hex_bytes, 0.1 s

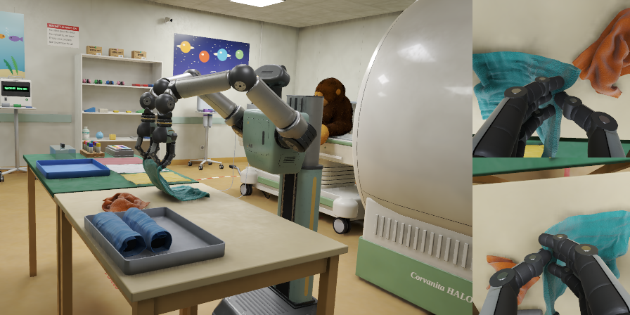R -367 273 1754, -1 100 -1, 84 1 54, 1, tips 0 -9 144, 23 -6 144, 0 10 148, -23 1 145. L -274 277 1607, -1 100 -1, -85 -1 -53, 2, tips 0 13 144, 23 6 143, 0 -7 147, -23 1 146. Base. Camera 1233, 1 15 99, 100 -5 0

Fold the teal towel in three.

7FB7A78607EF7F6803FFF8008008008008008008008008008008008007FC85E861810800803FFF800800800800800800800800800800800800800800800
